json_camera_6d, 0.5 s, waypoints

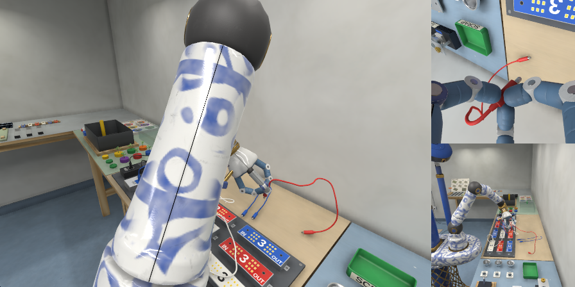R 143 134 582, 66 74 11, -11 -5 99, 8, tips 0 -11 132, 8 5 129, -11 10 132. Base. Camera 538, 1 -93 -37
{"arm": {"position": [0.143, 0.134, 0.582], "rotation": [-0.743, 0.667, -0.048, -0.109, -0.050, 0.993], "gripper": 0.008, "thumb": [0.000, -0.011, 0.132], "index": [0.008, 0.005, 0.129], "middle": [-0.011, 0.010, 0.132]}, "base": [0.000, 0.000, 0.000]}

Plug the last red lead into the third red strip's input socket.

{"arm": {"position": [0.043, 0.227, 0.581], "rotation": [-0.769, 0.638, 0.046, 0.018, -0.050, 0.999], "gripper": 0.000, "thumb": [0.000, -0.007, 0.129], "index": [0.007, 0.004, 0.129], "middle": [-0.007, 0.005, 0.129]}, "base": [0.000, 0.000, 0.000]}
